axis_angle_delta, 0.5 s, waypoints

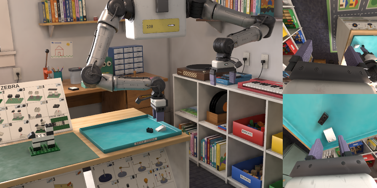R 252 -92 854, 0 0 -100, -100 5 0, 46. L 393 192 1039, 0 0 -100, 0 -100 0, 94. Base. Camera 1779 -664 1379, -93 29 -24, 31 95 -4

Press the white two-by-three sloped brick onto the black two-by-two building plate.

right position: 0.0 1.5 -1.0; rotation: 0.01 -0.03 1.00 10.4
left position: 0.0 0.0 0.0; rotation: -0.85 0.01 -0.53 0.1
